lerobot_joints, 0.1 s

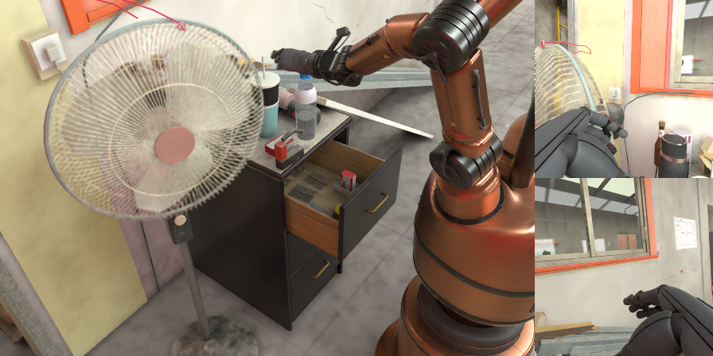R joints -25 11 -4 142 31 -56 26, 486 -77 620, 74 50 -45, 66 -70 29, 81, tips 13 -10 103, 18 89 104, 3 90 105, -11 90 102. L joints 0 -4 -8 134 18 -33 21, 499 284 661, 80 -31 -51, -51 -80 -31, 38, tips 13 -4 105, 13 -72 106, 5 -37 62, -9 -34 55. Torso joints 187. Camera -425 976 1245, 64 -42 -64, -59 -80 -7
{"right_j1.pos": -25.2, "right_j2.pos": 11.1, "right_j3.pos": -4.1, "right_j4.pos": 141.7, "right_j5.pos": 31.3, "right_j6.pos": -55.6, "right_j7.pos": 25.7, "right_grip.pos": 100, "right_thumb_x.pos": 12.5, "right_thumb_y.pos": -10.3, "right_thumb_z.pos": 103.3, "right_index_x.pos": 17.8, "right_index_y.pos": 89.0, "right_index_z.pos": 104.3, "right_middle_x.pos": 3.3, "right_middle_y.pos": 89.6, "right_middle_z.pos": 105.3, "right_ring_x.pos": -10.6, "right_ring_y.pos": 89.9, "right_ring_z.pos": 102.2, "left_j1.pos": 0.0, "left_j2.pos": -4.4, "left_j3.pos": -7.6, "left_j4.pos": 133.7, "left_j5.pos": 18.0, "left_j6.pos": -33.2, "left_j7.pos": 20.8, "left_grip.pos": 47, "left_thumb_x.pos": 12.8, "left_thumb_y.pos": -4.0, "left_thumb_z.pos": 105.2, "left_index_x.pos": 13.1, "left_index_y.pos": -72.5, "left_index_z.pos": 106.0, "left_middle_x.pos": 5.2, "left_middle_y.pos": -36.7, "left_middle_z.pos": 62.0, "left_ring_x.pos": -8.5, "left_ring_y.pos": -33.9, "left_ring_z.pos": 54.8, "t1.pos": 186.6}

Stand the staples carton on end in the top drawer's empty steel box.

{"right_j1.pos": -25.2, "right_j2.pos": 11.1, "right_j3.pos": -4.1, "right_j4.pos": 141.7, "right_j5.pos": 31.3, "right_j6.pos": -55.6, "right_j7.pos": 25.7, "right_grip.pos": 100, "right_thumb_x.pos": 12.5, "right_thumb_y.pos": -10.3, "right_thumb_z.pos": 103.3, "right_index_x.pos": 17.8, "right_index_y.pos": 89.0, "right_index_z.pos": 104.3, "right_middle_x.pos": 3.3, "right_middle_y.pos": 89.6, "right_middle_z.pos": 105.3, "right_ring_x.pos": -10.6, "right_ring_y.pos": 89.9, "right_ring_z.pos": 102.2, "left_j1.pos": -0.7, "left_j2.pos": -0.8, "left_j3.pos": -6.2, "left_j4.pos": 132.0, "left_j5.pos": 19.1, "left_j6.pos": -29.9, "left_j7.pos": 14.1, "left_grip.pos": 45, "left_thumb_x.pos": 12.8, "left_thumb_y.pos": -2.0, "left_thumb_z.pos": 104.2, "left_index_x.pos": 13.1, "left_index_y.pos": -76.5, "left_index_z.pos": 105.0, "left_middle_x.pos": 5.2, "left_middle_y.pos": -36.7, "left_middle_z.pos": 63.0, "left_ring_x.pos": -8.5, "left_ring_y.pos": -33.9, "left_ring_z.pos": 55.8, "t1.pos": 186.6}
